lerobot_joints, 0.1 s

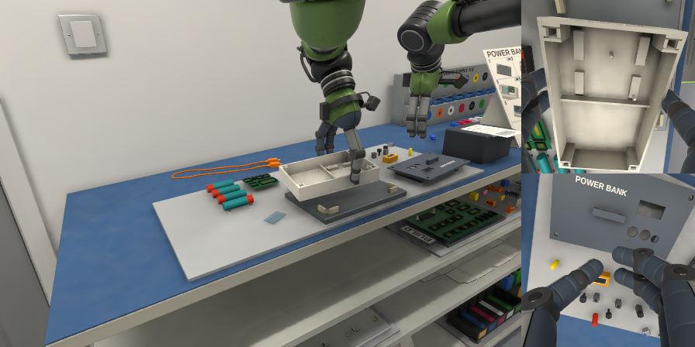R joints 3 -15 101 -37 -69 -110, 392 -298 105, 0 0 -100, -44 90 0, 9, tips 0 -13 145, 12 12 146, -12 12 146. L joints -37 9 73 18 -111 28, 373 -39 81, 9 -6 -99, -98 18 -10, 98, tips 0 57 146, 12 -58 147, -12 -58 147. Torso joints 841. Base. Camera -102 370 308, 84 -41 -36, -46 -89 -7
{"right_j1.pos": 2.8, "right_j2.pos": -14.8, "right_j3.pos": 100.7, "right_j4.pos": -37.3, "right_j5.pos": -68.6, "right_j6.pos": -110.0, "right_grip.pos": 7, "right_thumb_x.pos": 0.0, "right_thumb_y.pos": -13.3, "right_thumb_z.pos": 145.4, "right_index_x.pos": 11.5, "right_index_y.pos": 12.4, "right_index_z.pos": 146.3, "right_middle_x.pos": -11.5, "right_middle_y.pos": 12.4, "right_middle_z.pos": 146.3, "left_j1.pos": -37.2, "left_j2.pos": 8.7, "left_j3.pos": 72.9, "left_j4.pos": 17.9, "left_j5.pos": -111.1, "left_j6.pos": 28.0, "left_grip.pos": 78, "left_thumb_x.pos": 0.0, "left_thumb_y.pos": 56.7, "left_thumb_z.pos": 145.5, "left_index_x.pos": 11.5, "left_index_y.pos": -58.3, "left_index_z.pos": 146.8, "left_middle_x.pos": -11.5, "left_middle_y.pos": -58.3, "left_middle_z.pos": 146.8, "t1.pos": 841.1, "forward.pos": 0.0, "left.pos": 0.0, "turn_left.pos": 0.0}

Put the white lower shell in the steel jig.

{"right_j1.pos": 2.8, "right_j2.pos": -14.8, "right_j3.pos": 100.7, "right_j4.pos": -37.2, "right_j5.pos": -68.6, "right_j6.pos": -110.0, "right_grip.pos": 7, "right_thumb_x.pos": 0.0, "right_thumb_y.pos": -13.3, "right_thumb_z.pos": 145.5, "right_index_x.pos": 11.5, "right_index_y.pos": 12.7, "right_index_z.pos": 146.4, "right_middle_x.pos": -11.5, "right_middle_y.pos": 12.7, "right_middle_z.pos": 146.4, "left_j1.pos": -39.6, "left_j2.pos": 15.1, "left_j3.pos": 61.8, "left_j4.pos": 25.1, "left_j5.pos": -107.4, "left_j6.pos": 39.5, "left_grip.pos": 66, "left_thumb_x.pos": 0.0, "left_thumb_y.pos": 33.7, "left_thumb_z.pos": 145.6, "left_index_x.pos": 11.5, "left_index_y.pos": -37.4, "left_index_z.pos": 147.8, "left_middle_x.pos": -11.5, "left_middle_y.pos": -37.4, "left_middle_z.pos": 147.8, "t1.pos": 841.2, "forward.pos": 0.0, "left.pos": 0.0, "turn_left.pos": 0.0}
